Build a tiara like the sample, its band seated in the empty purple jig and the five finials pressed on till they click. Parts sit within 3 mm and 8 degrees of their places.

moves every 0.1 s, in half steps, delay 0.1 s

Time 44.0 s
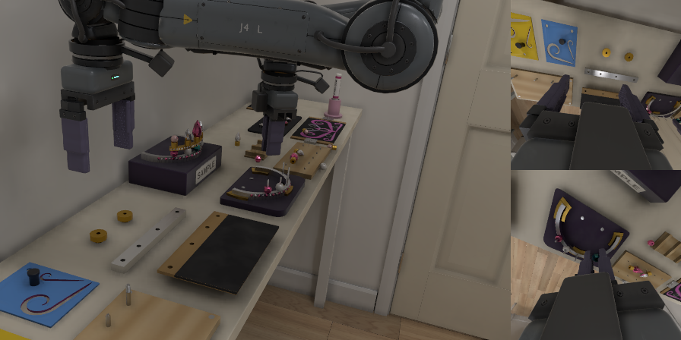C523 R517588481499600500459499591014e585515522 L451568412500600500533500594094e538518388

R526518467499468498500
R512514487499484498500
R505508496
R502504499
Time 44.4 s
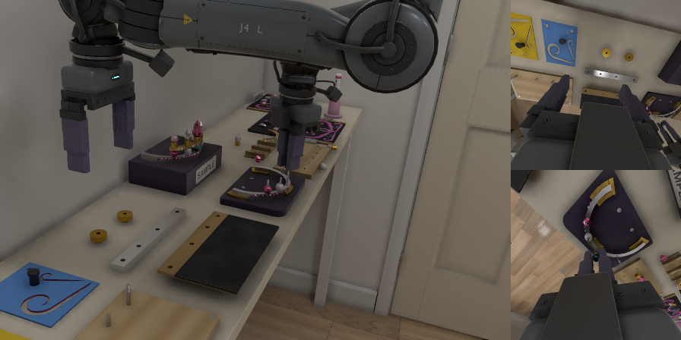C523 R524591473499600500435499576014e582514527 L451568412500600500533500594094e538518388

hold
hold
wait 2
R500502500
R500504500
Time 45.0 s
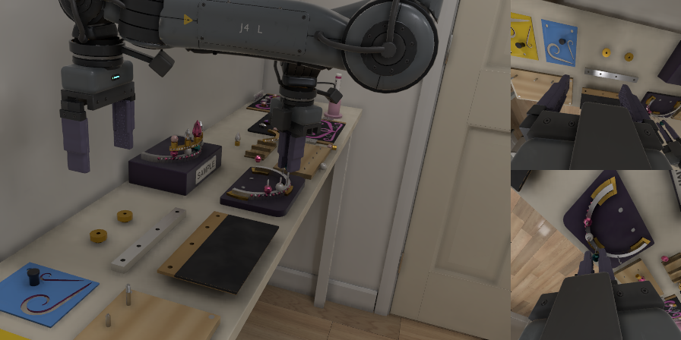C523 R524592473499600500435499576014e582514527 L451568412500600500533500594094e538518388

R501508502498500501500
R499510503
R499510503
R500510500
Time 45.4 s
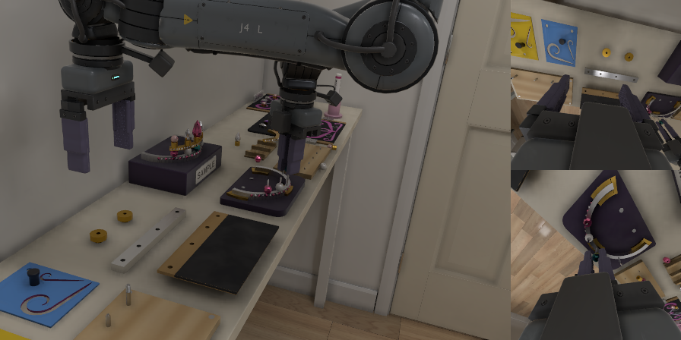C523 R524593473499600499435500576014e581513529 L451568412500600500533500594094e538518388

R502510499
R502510499
R500510500
R498510501
